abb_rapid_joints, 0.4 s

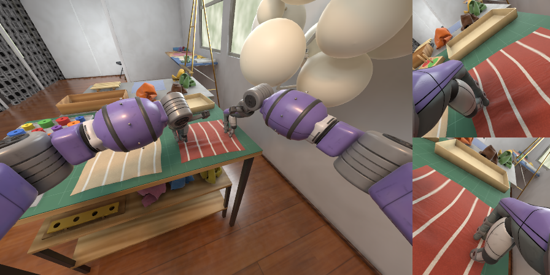R joints 114 26 -71 65 -114 59 -161, 726 -94 15, 1 8 -100, 94 35 4, 21, tips 15 18 124, 21 49 125, 4 59 125, -12 47 122. L joints 115 28 -79 89 41 -85 81, 665 90 13, 6 -5 -100, -94 -34 -4, 0, tips 11 -49 117, 20 -41 122, 5 -61 122, -13 -56 122. Torso joints 247. Base. Head 0 37. Camera 218 0 362, 80 0 -60, 0 -100 0
T_ROB_R: MoveAbsJ [114.1,26.3,-70.8,65.4,-114.1,58.5,-161.3], vmax, fine, tool0;
T_ROB_R: g_MoveTo 21.3;
T_ROB_R: Set_thumb [14.6,17.7,124.0];
T_ROB_R: Set_index [21.1,49.0,125.1];
T_ROB_R: Set_middle [3.7,58.9,125.2];
T_ROB_R: Set_ring [-12.5,46.8,122.0];
T_ROB_L: MoveAbsJ [115.1,27.8,-78.6,89.3,41.1,-84.9,81.3], vmax, fine, tool0;
T_ROB_L: g_MoveTo 0.0;
T_ROB_L: Set_thumb [10.9,-49.5,117.0];
T_ROB_L: Set_index [20.2,-40.8,121.9];
T_ROB_L: Set_middle [4.7,-61.2,121.9];
T_ROB_L: Set_ring [-12.5,-55.8,122.1];
Set_torso [246.7];
Set_base [0.0,0.0,0.0];
Set_head [0.0,37.2];

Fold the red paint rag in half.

T_ROB_R: MoveAbsJ [114.1,26.2,-70.8,65.2,-114.2,58.4,-161.2], vmax, fine, tool0;
T_ROB_R: g_MoveTo 0.0;
T_ROB_R: Set_thumb [19.1,61.9,109.1];
T_ROB_R: Set_index [18.5,26.8,114.2];
T_ROB_R: Set_middle [4.7,43.7,120.1];
T_ROB_R: Set_ring [-12.4,47.4,121.6];
T_ROB_L: MoveAbsJ [115.1,27.8,-78.5,89.3,41.3,-85.0,81.2], vmax, fine, tool0;
T_ROB_L: Set_thumb [15.4,-41.1,124.7];
T_ROB_L: Set_index [21.2,-46.3,124.1];
T_ROB_L: Set_middle [3.8,-60.2,125.2];
T_ROB_L: Set_ring [-12.5,-55.1,122.0];
Set_head [0.1,37.2];
